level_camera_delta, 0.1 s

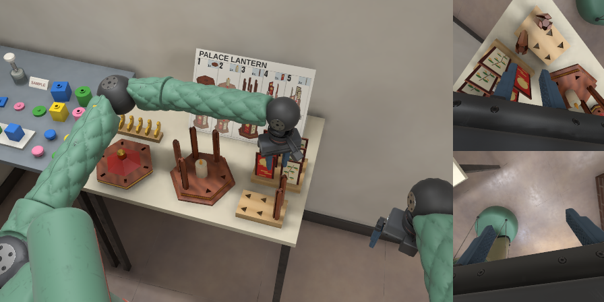R 364 896 435, 0 100 0, 87 0 -50, 110. L 128 1024 783, -1 100 0, -97 0 -22, 36. Base. Camera 1236, -1 78 63, 100 2 0

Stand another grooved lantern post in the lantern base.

R500500500500500500500 L520502483500500499500 B500500500
